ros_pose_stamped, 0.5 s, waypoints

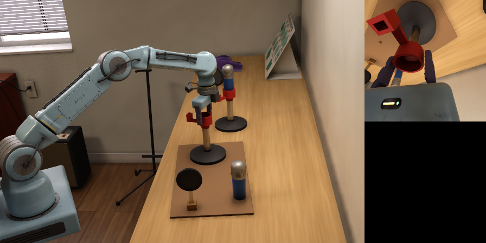R 730 97 171, 1 1 -100, 80 59 1, 63. Base. Camera 167 -1253 851, 29 85 -43, 93 -36 -10
pose: {position: {x: 0.7302, y: 0.0968, z: 0.1708}, orientation: {x: 0.450, y: 0.893, z: 0.006, w: 0.001}}
gripper: {position: 0.0627}
base: {forward: 0.0000, left: 0.0000, turn_left: 0.000}

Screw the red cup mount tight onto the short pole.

pose: {position: {x: 0.6984, y: 0.1080, z: 0.1712}, orientation: {x: -0.114, y: 0.993, z: 0.003, w: 0.001}}
